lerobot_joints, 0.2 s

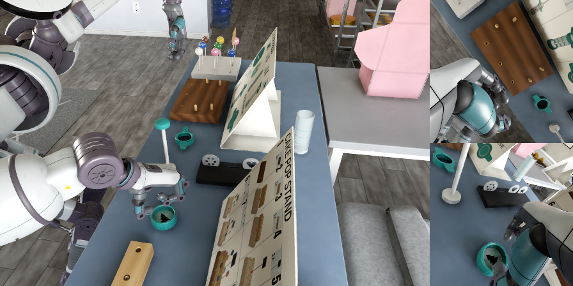R joints -38 66 84 129 94 -63 -8, 473 -518 50, 2 -2 -100, 92 39 1, 30, tips 24 23 134, 24 93 136, 9 54 93. L joints 148 54 -91 120 128 -78 138, 554 40 225, -29 -85 -45, -14 -42 89, 22, tips 21 -37 153, 34 -79 154, 9 -79 154. Torso joints 291. Base. Camera 512 -1084 667, 13 79 -61, 98 -17 -1
{"right_j1.pos": -38.5, "right_j2.pos": 66.3, "right_j3.pos": 83.9, "right_j4.pos": 129.2, "right_j5.pos": 94.3, "right_j6.pos": -63.3, "right_j7.pos": -8.2, "right_grip.pos": 25, "right_thumb_x.pos": 23.9, "right_thumb_y.pos": 22.8, "right_thumb_z.pos": 134.5, "right_index_x.pos": 24.2, "right_index_y.pos": 92.6, "right_index_z.pos": 136.0, "right_middle_x.pos": 8.5, "right_middle_y.pos": 54.4, "right_middle_z.pos": 92.7, "left_j1.pos": 147.8, "left_j2.pos": 53.7, "left_j3.pos": -90.9, "left_j4.pos": 120.1, "left_j5.pos": 127.6, "left_j6.pos": -78.0, "left_j7.pos": 138.1, "left_grip.pos": 18, "left_thumb_x.pos": 21.0, "left_thumb_y.pos": -37.0, "left_thumb_z.pos": 153.1, "left_index_x.pos": 34.0, "left_index_y.pos": -79.2, "left_index_z.pos": 154.4, "left_middle_x.pos": 8.6, "left_middle_y.pos": -79.2, "left_middle_z.pos": 154.1, "t1.pos": 290.9, "forward.pos": 0.0, "left.pos": 0.0, "turn_left.pos": 0.0}

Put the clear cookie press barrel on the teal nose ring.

{"right_j1.pos": -37.7, "right_j2.pos": 66.6, "right_j3.pos": 85.1, "right_j4.pos": 129.0, "right_j5.pos": 95.2, "right_j6.pos": -65.0, "right_j7.pos": -7.8, "right_grip.pos": 25, "right_thumb_x.pos": 23.8, "right_thumb_y.pos": 23.4, "right_thumb_z.pos": 134.5, "right_index_x.pos": 23.7, "right_index_y.pos": 92.7, "right_index_z.pos": 136.0, "right_middle_x.pos": 8.6, "right_middle_y.pos": 54.4, "right_middle_z.pos": 92.9, "left_j1.pos": 147.8, "left_j2.pos": 53.6, "left_j3.pos": -90.9, "left_j4.pos": 120.1, "left_j5.pos": 127.6, "left_j6.pos": -78.1, "left_j7.pos": 138.2, "left_grip.pos": 18, "left_thumb_x.pos": 21.2, "left_thumb_y.pos": -36.8, "left_thumb_z.pos": 152.6, "left_index_x.pos": 34.0, "left_index_y.pos": -79.3, "left_index_z.pos": 154.3, "left_middle_x.pos": 8.6, "left_middle_y.pos": -79.3, "left_middle_z.pos": 154.0, "t1.pos": 290.9, "forward.pos": 0.0, "left.pos": 0.0, "turn_left.pos": 0.0}
